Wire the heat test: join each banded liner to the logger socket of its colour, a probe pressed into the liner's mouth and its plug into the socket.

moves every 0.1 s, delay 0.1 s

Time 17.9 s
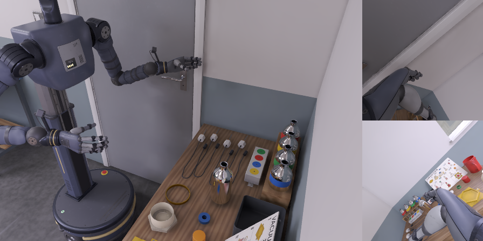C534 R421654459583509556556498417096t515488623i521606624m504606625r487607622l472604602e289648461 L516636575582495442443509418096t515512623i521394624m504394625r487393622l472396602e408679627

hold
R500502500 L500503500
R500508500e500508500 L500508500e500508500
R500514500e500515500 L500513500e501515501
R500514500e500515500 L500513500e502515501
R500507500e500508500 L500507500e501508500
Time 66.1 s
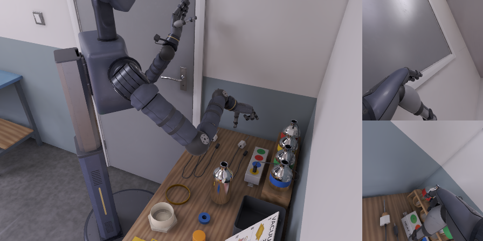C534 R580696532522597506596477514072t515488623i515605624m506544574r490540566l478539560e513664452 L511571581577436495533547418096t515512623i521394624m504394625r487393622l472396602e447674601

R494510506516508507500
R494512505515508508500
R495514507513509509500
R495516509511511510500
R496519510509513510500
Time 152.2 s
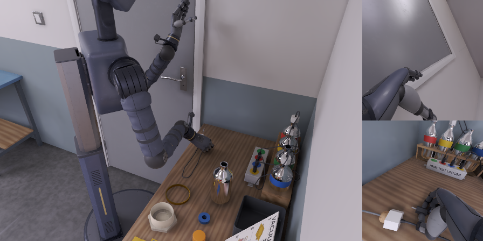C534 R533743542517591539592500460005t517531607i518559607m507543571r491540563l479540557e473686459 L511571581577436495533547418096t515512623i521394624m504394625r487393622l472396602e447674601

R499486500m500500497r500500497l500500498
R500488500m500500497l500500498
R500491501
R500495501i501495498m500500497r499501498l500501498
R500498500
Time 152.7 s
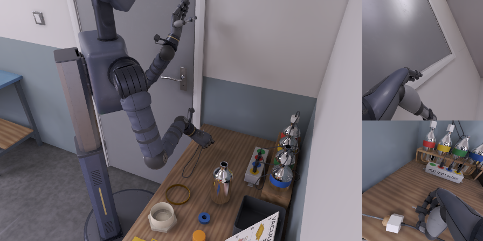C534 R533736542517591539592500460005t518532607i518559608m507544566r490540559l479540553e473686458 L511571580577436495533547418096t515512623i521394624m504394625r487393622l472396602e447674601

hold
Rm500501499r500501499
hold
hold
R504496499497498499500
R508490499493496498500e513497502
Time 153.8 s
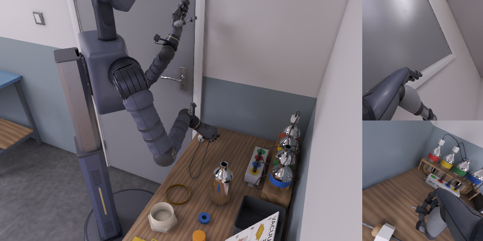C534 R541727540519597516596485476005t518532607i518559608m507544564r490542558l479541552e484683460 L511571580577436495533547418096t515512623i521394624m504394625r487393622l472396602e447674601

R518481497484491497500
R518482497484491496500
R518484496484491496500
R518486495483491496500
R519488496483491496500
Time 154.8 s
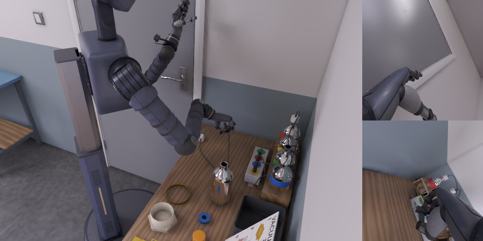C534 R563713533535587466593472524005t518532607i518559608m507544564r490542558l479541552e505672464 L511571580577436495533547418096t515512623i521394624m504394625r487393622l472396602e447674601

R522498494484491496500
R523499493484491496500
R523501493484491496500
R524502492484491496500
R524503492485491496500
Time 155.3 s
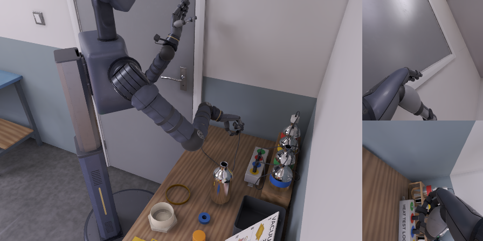C534 R576712528547571448585478547005t518532607i518559608m507544564r490542558l479541552e511667464 L511571580577436495533547418096t515512623i521394624m504394625r487393622l472396602e447674601

R525503492485490496500
R526504491484490497500t500504498r500501500l500501500
R529505489484491497500
R530506488484491496500e510489502
R528507490485491496500
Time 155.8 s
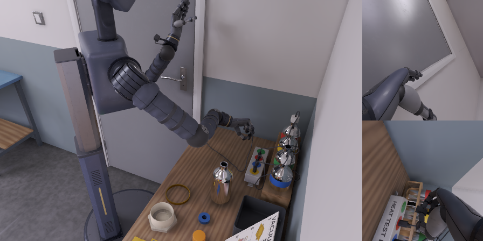C534 R592714522561550439574490566005t518532607i518559608m507544564r490542558l478542552e516662465 L511571580577436495533547418096t515512623i521394624m504394625r487393622l472396602e447674601

R525507491487492496500t500505497i501494498r500501499l500500499
R522510491491494498500t500506496i501493497m500500499
R521513490t500507496i501492497
R516515492499499500500t501506497i501493497r500500499
R509514496t501507496
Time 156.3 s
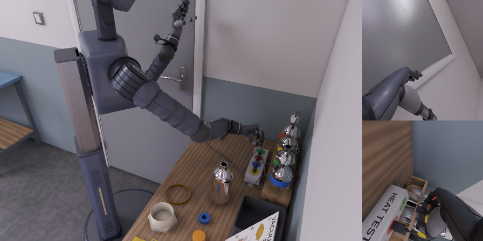C534 R604720517568539438568498573005t517532607i518559608m507544563r490543557l478542551e517661469 L511571580577436495533547418096t515512623i521394624m504394625r487393622l472396602e447674601

R503509498t501506497
Rt500503498i501495498m500501500
hold
Rm500500501
Rr500500501
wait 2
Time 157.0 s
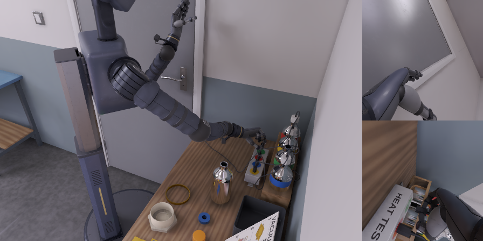C534 R605722516568540438568498573005t518532607i518559608m507545564r490543557l478542551e517661470 L511571580577436495533547418096t515512623i521394624m504394625r487393622l472396602e447674601

R500502501
R500505501
R500506501
R500505500
R500505500
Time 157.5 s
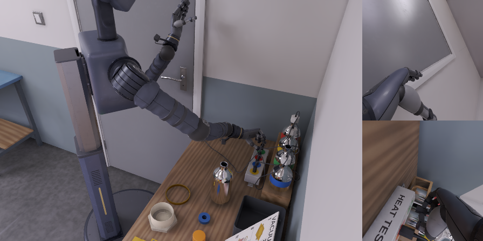C534 R605725516568539438568498573005t518532607i518559608m507545564r490543557l478542551e516662472 L511571581577436495533547418096t515512623i521394624m504394625r487393622l472396602e447674601

R499505500
R499504500
R500504500
Rt501505497i501494498
Ri501493497r499500499
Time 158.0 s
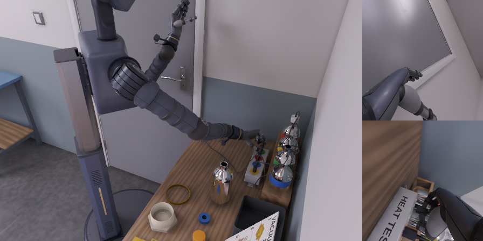C534 R605726517568539438568497574005t517532607i518559608m507545564r490543557l478542551e515662474 L510571581577436495533547418096t515512623i521394624m504394625r487393622l472396602e447674601

Rt501506497m500500499
Rt502507496i502492496
Rt502508496i502491496
hold
Rt502508496
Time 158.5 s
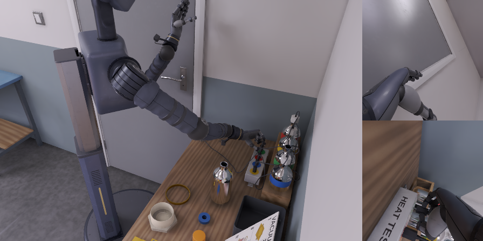C534 R605726517568540439568497574005t517532607i519559608m507545563r489543556l478542551e516662474 L510571581577436495533547418096t515512623i521394624m504394625r487393622l472396602e447674601

hold
Rt502511494i501489494
R500503498t503519488i503481488m500500501r500500501l501500501
R499505498t505526482i506475482
R498507498t505526482r500500499l501500500
R497509497t505526482i506475482m500500499l500500499
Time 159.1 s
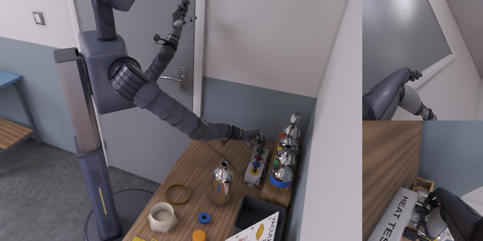C534 R604727516568540438568497573003t517533606i518558607m507545564r490543557l478542552e515663474 L510571580577436495533547418096t515512623i521394624m504394625r487393622l472396602e447674601

R497510497
R496513496
R495515495
R495517495
R494519494
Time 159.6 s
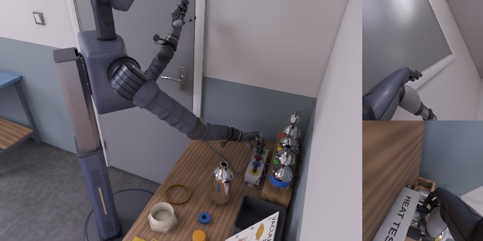C534 R604728516569539439568496573002t516536604i518560608m507545563r490543556l478541551e514663475 L510571581577436495533547418096t515512623i521394624m504394625r487393622l472396602e447674601

R493519494t505523484i507472480
R492517494
R492515494
R494510496
R496504499
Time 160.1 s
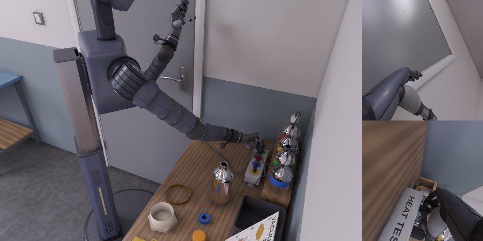C534 R604730515569539439568496573001t515538604i518562608m507545563r490543556l478541551e514664475 L510571581577436495533547418096t515512623i521394624m504394625r487393622l472396602e447674601

R498501500
R499499501
R498499501
R498499501
hold
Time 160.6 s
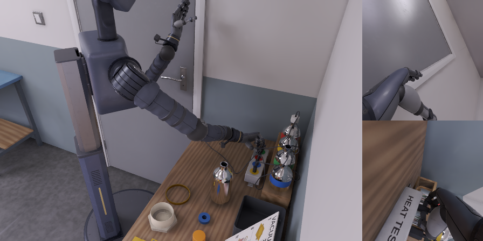C534 R604729515568540438568498573001t517537604i518562608m507545563r490543556l478541551e514663474 L511571580577436495533547418096t515512623i521394624m504394625r487393622l472396602e447674601

hold
R498500502t502512493i503483492
Rt499500500i500499500
R498501501t500499500i499501500
Rt500498500i497502499
R499501501t500497499i499503499
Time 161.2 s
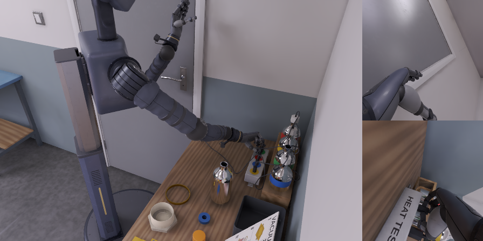C534 R604729516568540438568498573005t516535605i517564609m507545563r490543556l478541551e514663475 L510571581577436495533547418096t515512623i521394624m504394625r487393622l472396602e447674601

R499499502t500491500i499506498m500499503r500499502l500499501
R495496505t500488501i499510498m500499506r501497503l501497503
R491493507i499506500m500500506r500498506l501498505
R486488510i500502500m500500506l501499503e503498492
R484482512m500500506r500500503l500500502
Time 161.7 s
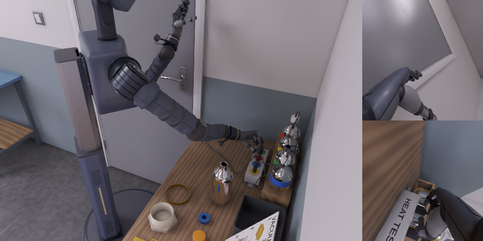C534 R600726519568540439568498574021t516523606i517573608m507544570r490540561l478539555e515663473 L511571581577436495533547418096t515512623i521394624m504394625r487393622l472396602e447674601

R486479512t500499501r500500502l500501503
R488478511r500500502
R490480509r500500502l500500503
R493484507r500500502
R496492504r500500502l501500501
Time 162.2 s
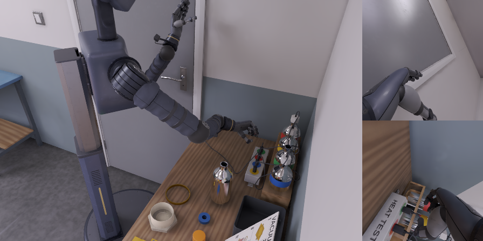C534 R594716525568540439568498574022t516522607i517572607m507544574r490540565l478539559e516662469 L511571580577436495533547418096t515512623i521394624m504394625r487393622l472396602e447674601

R499497501l501500501
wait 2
Rt500500501i500501502m500500501
Rt501495508i499508511m499501512r500499505l500499501
Rt502483516i501520517m498509532r499501525l501497513
Rt500473515i502526513m498537546r497527550l499509537
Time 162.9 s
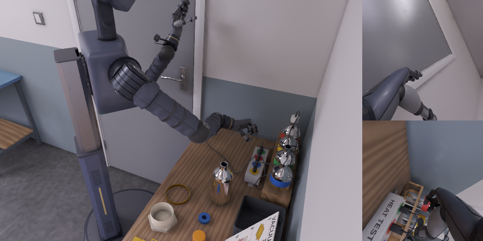C534 R594715525568540438568498573027t517519612i516578616m506543582r490539570l479538561e516662469 L511571580577436495533547418096t515512623i521394624m504394625r487393622l472396602e447674601

Rt500474507i504520505m498559536r497560548l494542546
Rt498483501i504509501m500544518r499558528l491562528
Rt498492499i503506499m500525502r500534506l495551505
Rm500511499r500516498l499527493
Rr500509498l500510495
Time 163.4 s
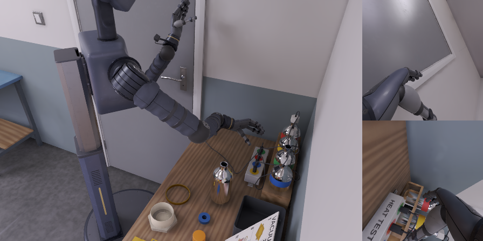C534 R594715525568540438568498573096t516488623i521604625m504600626r488599623l472597606e516662469 L511571580577436495533547418096t515512623i521394624m504394625r487393622l472396602e447674601

Rm500504500l500505497
hold
hold
R495498501504500501500t500506501i500497501m500497500r500497500l500487506
R490497503508501503500t500515501i500489501m500489500r500489500l500479507
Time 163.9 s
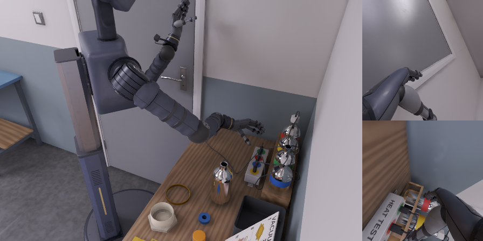C534 R593715525568540439568497573096t515488623i521604625m504606625r488607622l472604602e516662468 L511571581577436495533547418096t515512623i521394624m504394625r487393622l472396602e447674601

R485495504512501505500t500515501i500489500m500488500r500488500
R481494506514501506500t500512500i500490499m500488500r500488500
R479493506516502506500t500512500i500491499m500488500r500488500e498502484
R478493506517502506500t500506500i500488500m500488500r500488500e497502484
R478493506517502507500t500506500i500494500m500494500r500495500e495503484
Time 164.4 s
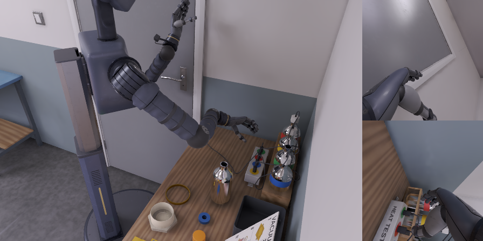C534 R583712529561563452571484569060t515510624i521585625m504586625r488586622l472583609e515663460 L511571581577436495533547418096t515512623i521394624m504394625r487393622l472396602e447674601

R477493507517501507500i500495500m500495500r500495500e494504485
R478494506518501507500t500505500m500499500
R478495506518502507500t501518498i500491499m500495499
R479496506517502507500t500505500i500497500m500498500
R479497506517501507500t500496500i500502500
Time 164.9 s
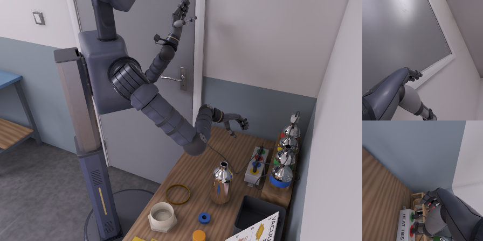C534 R571710533552581473575472560042t516522624i521576625m504580625r488581622l472583609e510666452 L511571580577436495533547418096t515512623i521394624m504394625r487393622l472396602e447674601

R479498505517501507500
R478500506517502506500
R473502508517502506500e487507489
R467504510517501507500
R460509512517501507500
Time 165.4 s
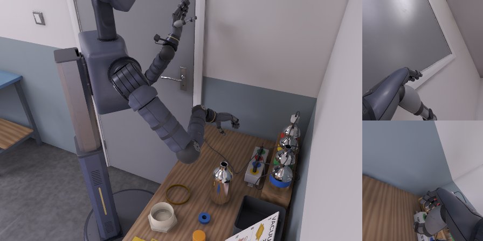C534 R558710538541591500580464548051t515514624i521580625m504580625r488581622l472583609e503670446 L511571580577436495533547418096t515512623i521394624m504394625r487393622l472396602e447674601

R455513514517502507500
R455516514516502506500
R458517514515501505500e473515498
R463517512513501505500
R470514509511501505500
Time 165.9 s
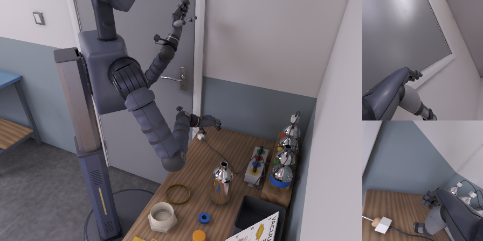C534 R535718547531591527585461534051t515514624i521580625m504580625r488581622l472583609e488679445 L510571580577436495533547418096t515512623i521394624m504394625r487393622l472396602e447674601

R478511507508500503500
R484508505505500502500
R491504503503500501500
hold
hold
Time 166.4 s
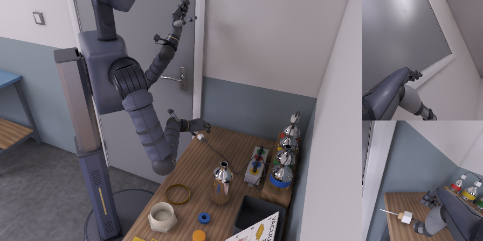C534 R525722550528589537587461529051t515514624i521580625m504580625r488581622l472583609e482681445 L510571580577436495533547418096t515512623i521394624m504394625r487393622l472396602e447674601

hold
hold
hold
hold
R502504505500496500500
R504510511500491500500
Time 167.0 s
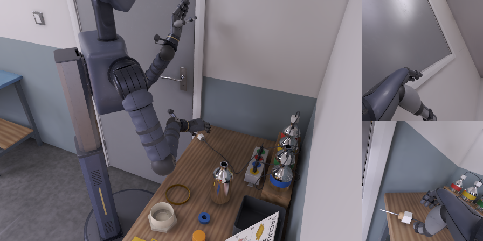C534 R525723551527589537587461531051t515514624i521580625m504580625r488581622l472583609e483681445 L510571580577436495533547418096t515512623i521394624m504394625r487393622l472396602e447674601

R506514514500487500500
R506517514500486500500
R505519511500491500500
R504520508500496501500e504500509
R503518505e501501509
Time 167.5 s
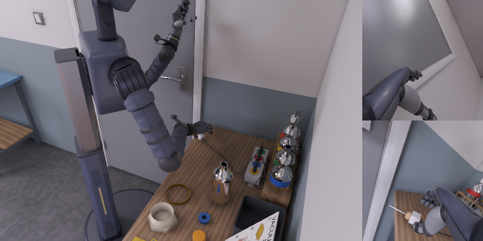C534 R528733557519589541580461546051t515514624i521580625m504580625r488581622l472583609e488680448 L511571580577436495533547418096t515512623i521394624m504394625r487393622l472396602e447674601

R503516502e497502507
R501513501e495503505
R501509500e497502503
R501505500
hold
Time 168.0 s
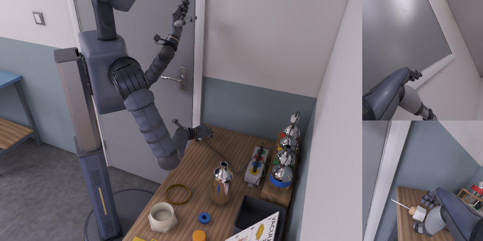C534 R529738558519589541580461547051t516514624i521580625m504580625r488581622l472583609e487681451 L510571580577436495533547418096t515512623i521394624m504394625r487393622l472396602e447674601

Rt499499500
hold
Rt499504500i500496500m500496500r500496500l500494500
R500503500i500495500m500495500r500495500l500493500
R501504500t500504500m500495500r500495500l501494500
Rt500503500i500496500m500495500r500495500l501494500
R501502500500500499500t500503500i500496500m500495500r500495500l500494500
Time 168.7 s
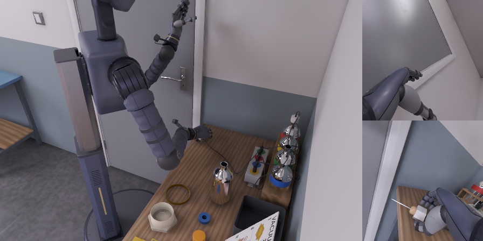C534 R529739558519589541580462547040t516520624i521575625m504574625r488575622l473575609e487681451 L510571580577436495533547418096t515512623i521394624m504394625r487393622l472396602e447674601

Ri500496500m500495500r500495500l500495500
Rt499502500i500496500m500495500r500495500l500495500
Rt499503501i500496501m500495500r500495500l500495500
Rm500499500r500495500l500495500
Rt499498500i500495500m500500499r500495500l500495500
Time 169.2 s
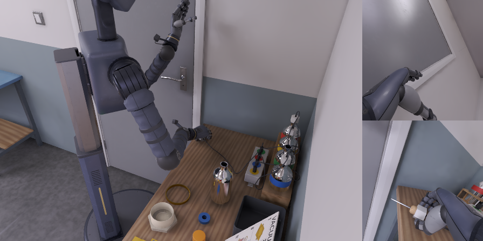C534 R529739558519589541579461547032t516523624i521569626m504569626r488567622l472567609e487681451 L510571580577436495533547418096t515512623i521394624m504394625r487393622l472396602e447674601

Ri500493500r500495500l500495500
R500498500t500509498i500494498m500496499l500499500
R500495499t502526493i499487496m500492498
R500490499t504541485i499481493m500489497
R500486500t505542482i499478492m500488496
